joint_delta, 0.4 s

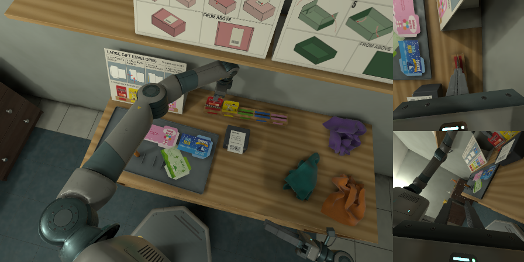R joints 15 53 -28 98 -42 80 -22, 431 -219 231, -22 97 -11, 34 -2 -94, 40. L joints 75 22 -81 45 -106 87 -37, 780 296 148, -5 9 -99, 86 50 1, 0. Torso joints 820. Base. Camera 282 21 1131, 28 22 -93, 64 -77 1

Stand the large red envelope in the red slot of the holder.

L495492499485499491495500 B500500500
